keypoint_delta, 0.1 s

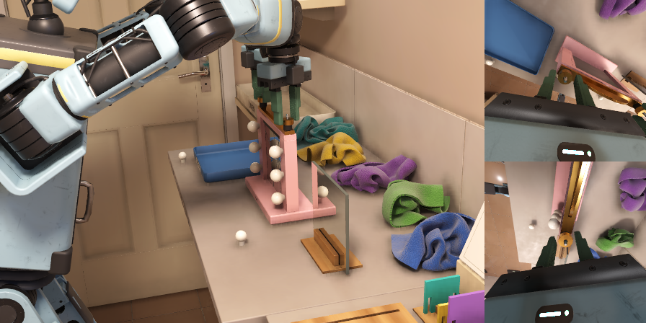R 73 347 1245, 1 100 -1, 80 0 60, 36. L 28 347 1454, 0 100 0, 44 -1 -90, 36. Base. Camera 586, -2 33 94, 100 6 0

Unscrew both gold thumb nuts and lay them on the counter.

R500500500490500522510499477 L501500501474501494523500505 B500500500
